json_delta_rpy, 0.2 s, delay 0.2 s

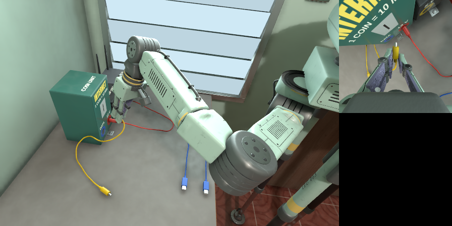R 730 174 128, 30 11 -95, -34 -92 -22, 12. Base. Camera 416 606 597, 24 -72 -65, -92 -38 8

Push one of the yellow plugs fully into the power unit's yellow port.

{"arm": {"position": {"x": 6.9, "y": -40.4, "z": -22.6}, "rotation": {"roll": -3.4, "pitch": 4.2, "yaw": 10.4}, "grip": 0.00}}
